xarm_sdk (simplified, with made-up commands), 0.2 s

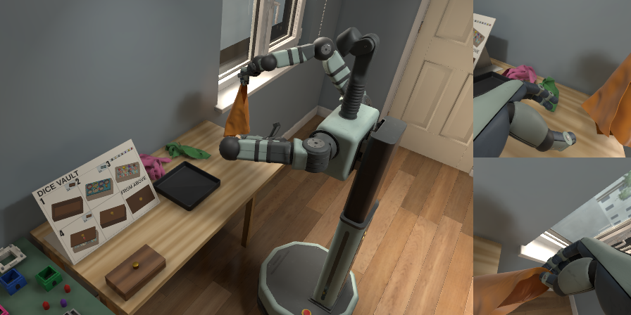R 586 -103 360, 14 -9 -99, 80 -57 17, 0, tips 13 36 103, 17 48 105, 3 46 105, -11 43 102. L 455 18 178, 61 -62 -49, -72 -70 -1, 47, tips 12 -9 105, 20 -69 105, 5 -69 105, -9 -34 56. Base. Camera -263 1276 1194, 41 -67 -62, -82 -57 8
right.set_servo_cartesian([586.2, -103.3, 360.0, 170.4, -0.1, 54.7])
right.set_gripper_position(0)
right.move_thumb(13.3, 36.0, 102.5)
right.move_index(16.9, 48.2, 105.1)
right.move_middle(2.9, 46.3, 104.5)
right.move_ring(-10.9, 42.6, 102.4)
left.set_servo_cartesian([454.8, 17.7, 177.8, -178.9, -60.9, -46.7])
left.set_gripper_position(497)
left.move_thumb(12.3, -9.3, 104.6)
left.move_index(19.7, -69.0, 105.4)
left.move_middle(5.1, -69.2, 105.1)
left.move_ring(-8.7, -33.9, 55.6)
base.move(0.0, 0.0, 0.0)

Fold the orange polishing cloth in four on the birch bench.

right.set_servo_cartesian([586.3, -103.9, 360.0, 170.5, -0.2, 54.7])
right.move_thumb(14.7, 47.0, 97.7)
right.move_index(16.7, 38.2, 101.2)
right.move_middle(3.3, 42.1, 102.5)
left.set_servo_cartesian([464.0, -4.6, 170.7, -178.2, -61.9, -42.7])
left.set_gripper_position(513)
left.move_thumb(12.4, -8.6, 104.6)
left.move_index(19.6, -69.5, 105.3)
left.move_middle(5.0, -69.7, 105.1)
left.move_ring(-8.7, -33.9, 54.9)
